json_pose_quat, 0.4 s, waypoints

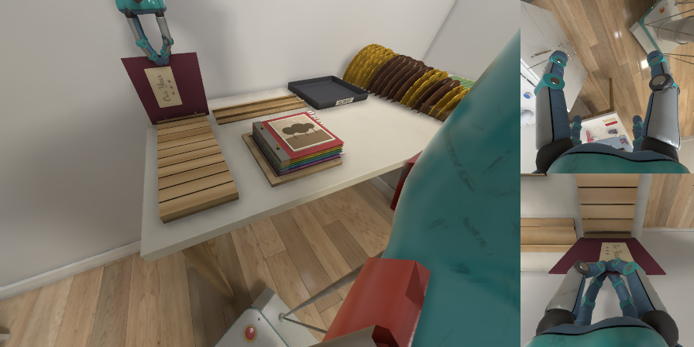R 617 -226 141, -1 0 -100, 92 39 -1, 1, tips 0 -7 122, 7 0 123, 0 8 122, -7 0 123. L 344 467 346, 0 1 -100, 0 -100 -1, 126, tips 0 73 123, 73 0 123, 0 -73 123, -73 0 123. Base. Head -45 46. Camera 134 -57 244, 49 -49 -72, -71 -71 0
{"right": {"position": [0.617, -0.226, 0.141], "rotation": [0.003, -0.554, -0.833, 0.004], "gripper": 0.001, "thumb": [0.000, -0.007, 0.122], "index": [0.007, 0.000, 0.123], "middle": [0.000, 0.008, 0.122], "ring": [-0.007, 0.000, 0.123]}, "left": {"position": [0.344, 0.467, 0.346], "rotation": [0.004, -1.000, -0.001, 0.002], "gripper": 0.126, "thumb": [0.000, 0.073, 0.123], "index": [0.073, 0.000, 0.123], "middle": [0.000, -0.073, 0.123], "ring": [-0.073, 0.000, 0.123]}, "base": [0.000, 0.000, 0.000], "head": [-0.786, 0.802]}

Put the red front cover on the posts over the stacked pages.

{"right": {"position": [0.596, -0.236, 0.198], "rotation": [0.065, -0.601, -0.796, -0.037], "gripper": 0.000, "thumb": [0.000, 0.021, 0.098], "index": [-0.032, 0.000, 0.082], "middle": [0.000, -0.029, 0.084], "ring": [0.032, 0.000, 0.082]}, "left": {"position": [0.344, 0.467, 0.347], "rotation": [0.004, -1.000, -0.001, 0.001]}, "head": [-0.784, 0.801]}
